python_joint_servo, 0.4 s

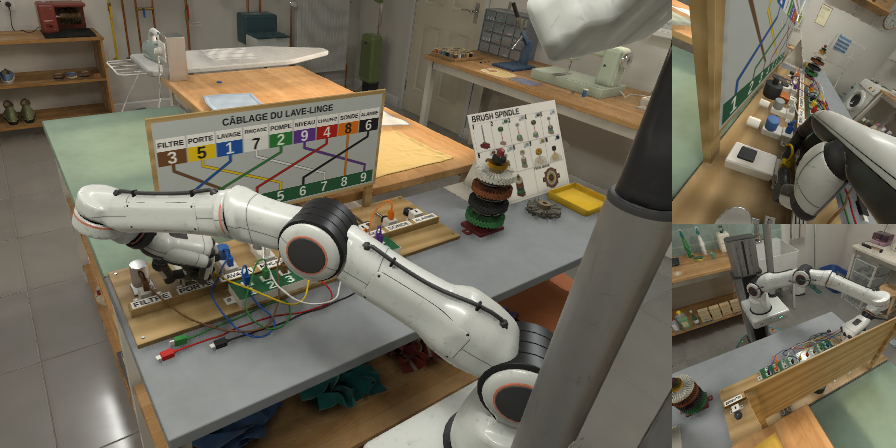R joints -37 60 43 -79 123 98, 705 284 35, 21 -9 -97, -14 -99 6, 0, tips 23 51 153, 26 81 155, 9 63 96, -14 58 85, -31 58 75. Torso joints 400. Base. Camera -200 540 727, 70 -50 -51, -55 -83 6
arm.servo_j([-0.642, 1.046, 0.755, -1.372, 2.142, 1.710])
arm.gripper.move(0.000)
arm.move_thumb(0.023, 0.051, 0.153)
arm.move_index(0.026, 0.081, 0.155)
arm.move_middle(0.009, 0.063, 0.096)
arm.move_ring(-0.014, 0.058, 0.085)
arm.move_little(-0.031, 0.058, 0.075)
torso.move(0.400)
base.move(0.000, 0.000, 0.000)

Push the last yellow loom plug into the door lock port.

arm.servo_j([-0.638, 1.025, 0.769, -1.378, 2.146, 1.702])
arm.gripper.move(0.023)
arm.move_thumb(0.024, 0.035, 0.155)
arm.move_index(0.023, 0.099, 0.157)
arm.move_middle(0.009, 0.061, 0.106)
arm.move_ring(-0.014, 0.058, 0.091)
arm.move_little(-0.031, 0.057, 0.082)
